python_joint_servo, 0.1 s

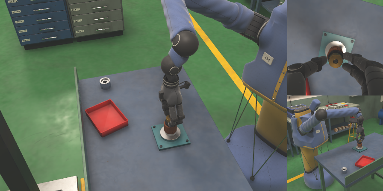R joints 124 18 -111 91 -81 32 80, 792 -32 980, 0 0 -100, 19 98 -1, 40, tips 0 -32 177, 15 30 178, -15 31 178. Torso joints 466. Base. Camera 1359 667 1886, -40 -64 -66, -82 57 -5
arm.servo_j([2.165, 0.321, -1.931, 1.586, -1.418, 0.552, 1.399])
arm.gripper.move(0.040)
arm.move_thumb(0.000, -0.032, 0.177)
arm.move_index(0.015, 0.030, 0.178)
arm.move_middle(-0.015, 0.031, 0.178)
torso.move(0.466)
base.move(0.000, 0.000, 0.000)

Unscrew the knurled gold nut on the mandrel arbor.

arm.servo_j([2.171, 0.320, -1.939, 1.590, -1.408, 0.560, 1.786])
